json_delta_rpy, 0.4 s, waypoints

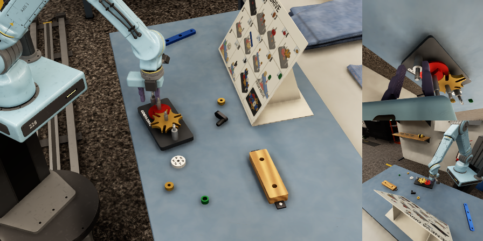R 516 180 50, 1 -1 -100, 91 42 0, 35. Camera 1344 -786 1064, -46 60 -66, 83 56 -7

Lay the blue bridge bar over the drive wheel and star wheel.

{"arm": {"position": {"x": -0.5, "y": 7.2, "z": 18.7}, "rotation": {"roll": 0.0, "pitch": 0.0, "yaw": -1.0}}}
